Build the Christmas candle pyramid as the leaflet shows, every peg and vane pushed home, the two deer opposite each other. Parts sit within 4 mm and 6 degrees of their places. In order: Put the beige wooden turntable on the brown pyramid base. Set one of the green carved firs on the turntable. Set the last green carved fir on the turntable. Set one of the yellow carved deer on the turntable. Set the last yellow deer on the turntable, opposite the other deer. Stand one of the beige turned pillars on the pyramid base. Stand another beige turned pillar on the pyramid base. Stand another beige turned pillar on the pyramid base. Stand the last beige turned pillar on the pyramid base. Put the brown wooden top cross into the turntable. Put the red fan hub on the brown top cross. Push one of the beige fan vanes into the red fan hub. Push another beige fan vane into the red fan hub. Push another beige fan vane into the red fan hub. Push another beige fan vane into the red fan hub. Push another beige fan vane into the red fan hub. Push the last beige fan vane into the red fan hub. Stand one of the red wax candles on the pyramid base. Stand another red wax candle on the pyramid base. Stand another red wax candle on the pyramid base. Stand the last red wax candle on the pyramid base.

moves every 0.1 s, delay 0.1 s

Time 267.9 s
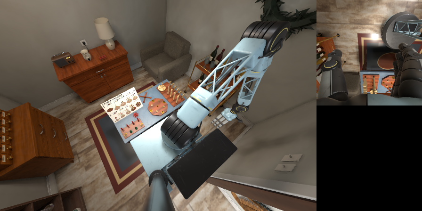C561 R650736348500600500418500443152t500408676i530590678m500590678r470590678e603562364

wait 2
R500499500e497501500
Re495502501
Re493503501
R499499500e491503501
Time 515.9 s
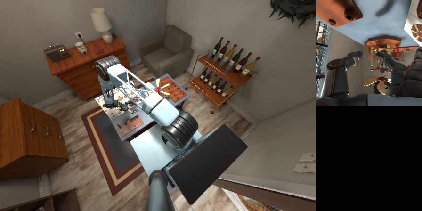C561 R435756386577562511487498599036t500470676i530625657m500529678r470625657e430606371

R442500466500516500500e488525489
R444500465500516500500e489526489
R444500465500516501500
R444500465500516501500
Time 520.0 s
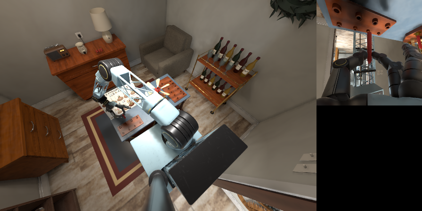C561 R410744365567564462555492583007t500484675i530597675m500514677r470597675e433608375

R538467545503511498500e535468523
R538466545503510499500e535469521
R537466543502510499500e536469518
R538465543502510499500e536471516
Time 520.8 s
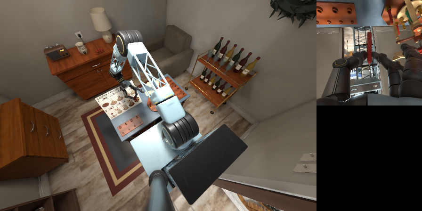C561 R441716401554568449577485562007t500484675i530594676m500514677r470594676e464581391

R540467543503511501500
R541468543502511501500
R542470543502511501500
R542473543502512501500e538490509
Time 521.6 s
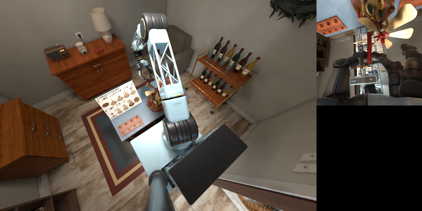C561 R475692436531574440594485531007t500484675i530594676m500514677r470594676e494568398

R551496542501514503500e538516515
R553503541501515503500e539523516
R553515535500515504500
R551527529498515504500
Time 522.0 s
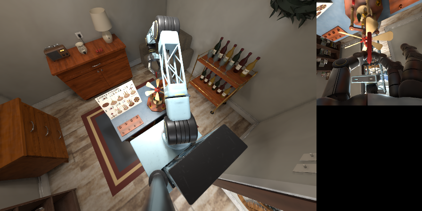C561 R495689454516576437599488511007t500484675i530594676m500514677r470594676e510575404

R545541516497512504500
R536552504496510503500
R524559490496507503500e523542511
R516562482496504502500e518540509
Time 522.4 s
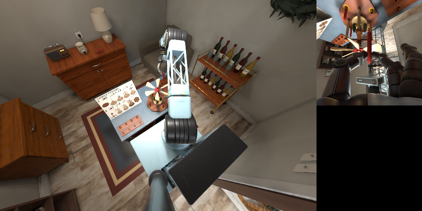C561 R513705462500573432600494493007t500484675i530594676m500514677r470594676e524593411

R510561477496502502500
R506561475496502502500
R503560474496501502500
R501559474497500502500
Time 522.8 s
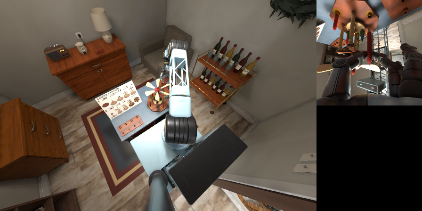C561 R518730453494568427599497489007t500484675i530594676m500514677r470594676e530610415

R500552477497499501500e503534503
R499543481
R499530489499500500500
R499519495
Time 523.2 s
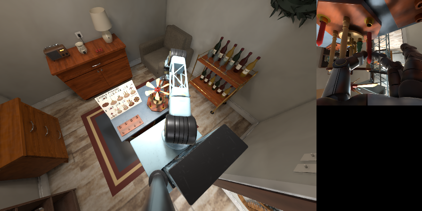C561 R519751443493564424599498489007t500484675i530594676m500514677r470594676e530624415

R500510498
hold
hold
hold
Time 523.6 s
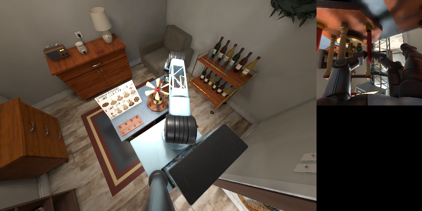C561 R519756442493564423599498489007t500484675i530594676m500514677r470594676e530628415

hold
R499500499
R498501499
R498502499
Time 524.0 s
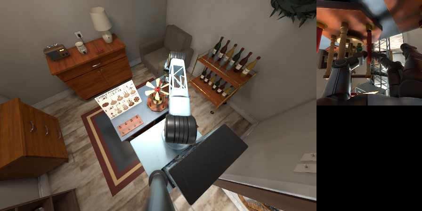C561 R518756442493564424599498489007t500484675i530594676m500514677r470594676e530628415

R499504499
R500505499
R500505500
R500505500
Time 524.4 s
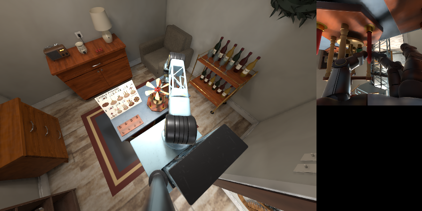C561 R518758442493564424599498489007t500484675i530594676m500514677r470594676e530629415

R500505500
R499505501
R499505501
R499505500
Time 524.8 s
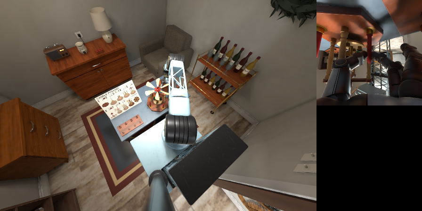C561 R518760442493564424599498489007t500484675i530594676m500514677r470594676e529632415

R500505500
R500505500
R500505500
R500500500
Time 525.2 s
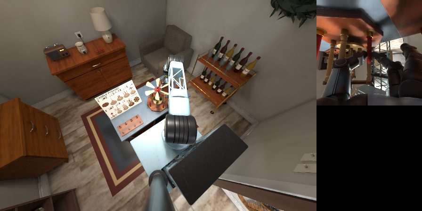C561 R518762442493564423599498489007t500484675i530594676m500514677r470594676e529634415

hold
hold
hold
hold
hold
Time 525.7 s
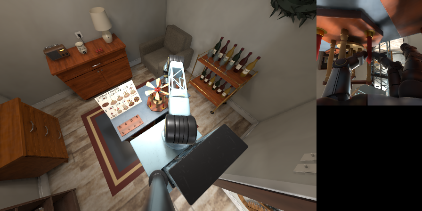C561 R518762442493564424599498489007t500484675i530594676m500514677r470594676e529634415

Rt500523489m500463479
Rt500511496m500481492
Rt500499500m500499500
Rm500501500
hold
Rt500500499m500500499
Rt500499500i500504498m500501500r500504498
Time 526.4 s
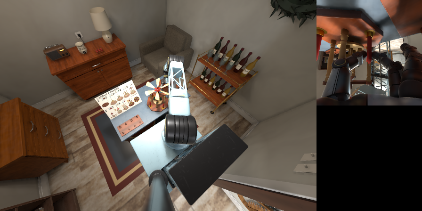C561 R518762442493564424599498489011t500482675i530594676m500517678r470594676e529634415

Rt500496500m500503500
hold
hold
Ri500513493r500514493
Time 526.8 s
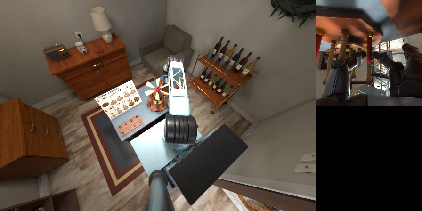C561 R518762442493564424599498489017t500479675i530598674m500519678r470597674e529634415

Rt500499500i500518490m500501500r500518490
Rt500499500i500516490r500516490
Ri500513491r500514490
Rt500499501i500510492r500510492
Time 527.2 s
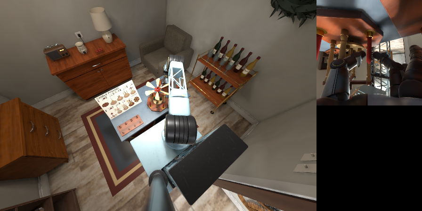C561 R518762442493564424599498489019t500478675i530614665m500520678r470614665e529634415

Rt500498501m500501501r500508494
R500496504t500495500i500505496m500505500
R501491510t500492500m500508500r500502498
R502487515t500489500m500511500
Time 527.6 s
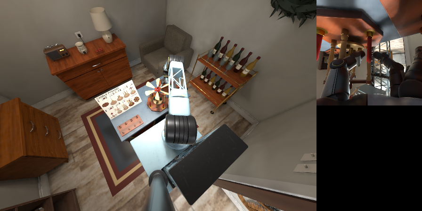C561 R518761443493564424599498489024t500475676i530624658m500523678r470624657e529634415

R503485518t500488500m500511500r500501499
R506481520m500508500
R510475521t500495500
R515470523
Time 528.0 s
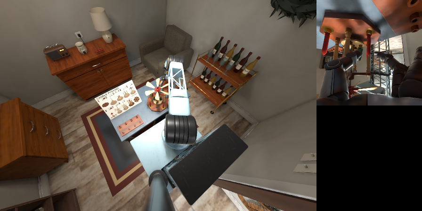C561 R520754451493564424599498489047t500464676i530624657m500534678r470625656e529635415

R518468526
R518473523
R514480516
R508488508
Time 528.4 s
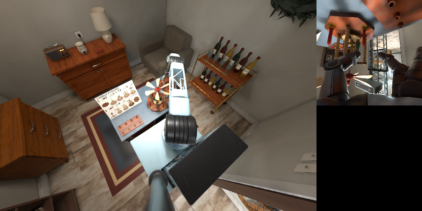C561 R527742461493565424599498489049t500463676i530624657m500535678r470625656e531636415

R503495503
hold
hold
hold
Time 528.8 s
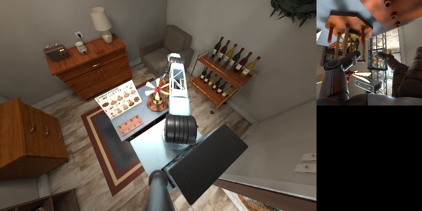C561 R528740462493564424599498489049t500463676i530624657m500535678r470625656e531637415

hold
R500500500
hold
hold
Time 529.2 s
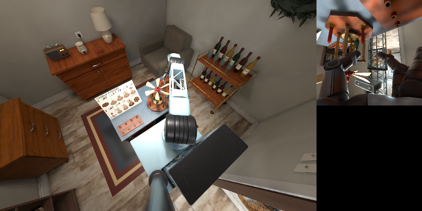C561 R528740462493564424599498489049t500463676i530624657m500535678r470625656e531638415

hold
hold
hold
hold
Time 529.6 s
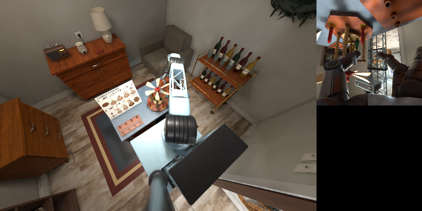C561 R528740462493564424599498489049t500463676i530624657m500535678r470625656e531638415

done
